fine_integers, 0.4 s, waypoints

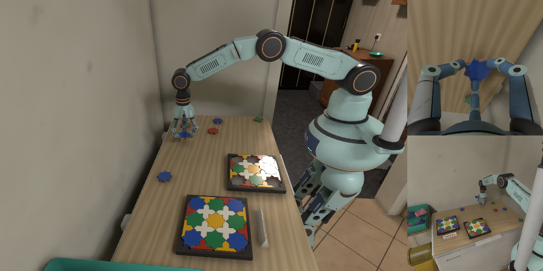R 674 51 64, 0 0 -100, 95 -30 0, 46, tips 0 -30 146, 28 16 146, -27 15 146. Base. Camera 517 914 591, 7 -85 -52, -100 -8 -1
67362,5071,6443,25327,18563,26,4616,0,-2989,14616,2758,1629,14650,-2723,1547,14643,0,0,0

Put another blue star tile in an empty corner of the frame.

55503,13543,6826,24403,19822,-77,3231,0,-2593,14490,2256,1281,14486,-2248,1267,14492,-4,9,0
